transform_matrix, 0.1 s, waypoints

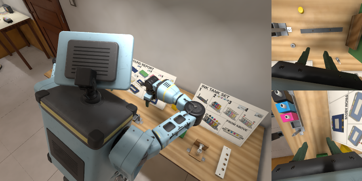R 454 -88 159, -1 -1 -100, 100 4 -1, 64. L 418 279 113, 0 -1 -100, 23 97 -1, 46. Base. Camera -100 -359 1037, 52 37 -77, 58 -82 -1
right matrix: -0.042 0.999 -0.007 0.454 0.999 0.042 -0.009 -0.088 -0.009 -0.007 -1.000 0.159; gripper: 0.064
left matrix: -0.973 0.232 -0.001 0.418 0.232 0.973 -0.012 0.279 -0.002 -0.012 -1.000 0.113; gripper: 0.046
base: 0.000 0.000 0.000

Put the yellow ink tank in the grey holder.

right matrix: -0.320 0.947 -0.002 0.517 0.947 0.320 -0.012 -0.150 -0.011 -0.006 -1.000 0.170
left matrix: -0.975 0.223 -0.004 0.418 0.223 0.975 -0.012 0.279 0.001 -0.013 -1.000 0.112
base: 0.000 0.001 0.000
